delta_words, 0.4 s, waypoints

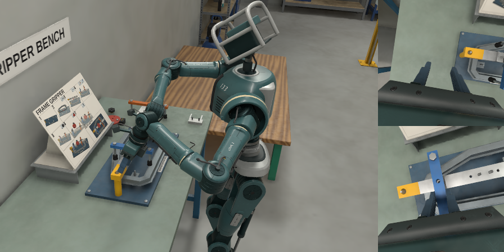R -190 903 1317, -41 91 8, 20 0 98, 25. L -197 830 1084, -40 92 -2, 25 13 96, 49. Base. Camera 1086, 2 51 86, 100 -5 0

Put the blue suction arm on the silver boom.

R down 19 tipaway 0 close 25 L right 0 B500500500
